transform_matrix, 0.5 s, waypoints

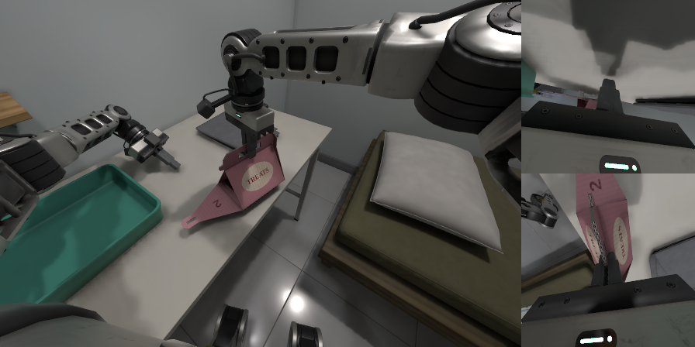R 456 111 149, 0 0 -100, 60 80 0, 3. L 489 381 23, -9 -72 -69, 99 -12 0, 0. Base. Head 11 46. Camera 119 16 430, 68 14 -72, 20 -98 0
right matrix: -0.800 0.600 0.002 0.456 0.600 0.800 0.001 0.111 -0.001 0.002 -1.000 0.149; gripper: 0.003
left matrix: 0.086 0.993 -0.086 0.489 0.688 -0.121 -0.715 0.381 -0.720 0.003 -0.694 0.023; gripper: 0.000
base: 0.000 0.000 0.000
head: 0.199 0.799

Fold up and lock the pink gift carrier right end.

right matrix: -0.173 0.985 0.003 0.457 0.985 0.173 0.000 0.118 -0.001 0.003 -1.000 0.147; gripper: 0.001
left matrix: 0.086 0.993 -0.086 0.489 0.688 -0.122 -0.716 0.381 -0.721 0.003 -0.693 0.023
